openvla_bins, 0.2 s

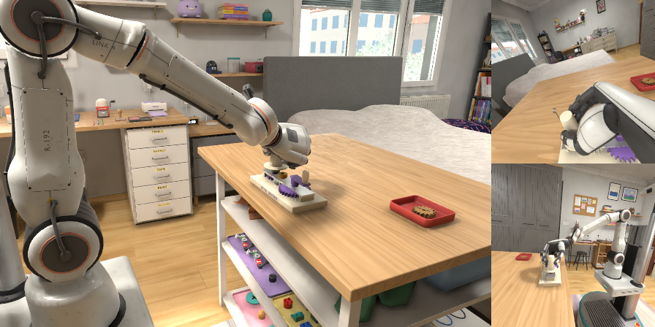R 96 -34 998, -19 33 93, 97 -6 22, 27, tips 25 39 176, 34 86 178, 9 89 177, -14 61 79, -31 59 72. Base. Camera 393, 0 -95 -32

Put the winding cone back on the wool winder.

127 127 128 127 127 130 23 128 128 128 128 128 128 128 128 128 128 128 128 128 128 128 128 128 128
